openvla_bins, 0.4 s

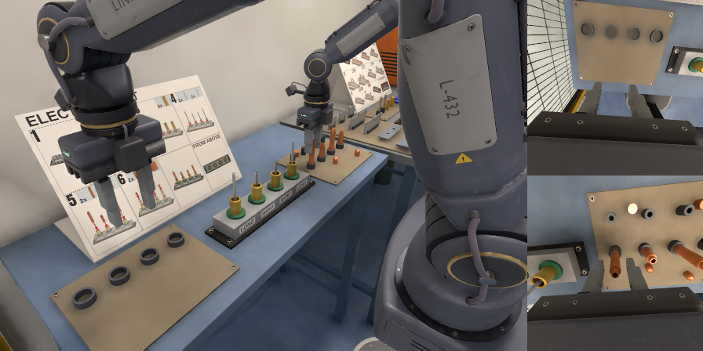R 140 -84 897, 0 86 50, 63 -39 67, 34. L -187 46 447, 0 87 50, 63 -39 67, 42. Base. Camera 448, 0 -86 -50

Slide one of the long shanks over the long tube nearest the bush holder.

128 128 128 128 128 128 1 128 128 128 128 128 128 97 128 128 128
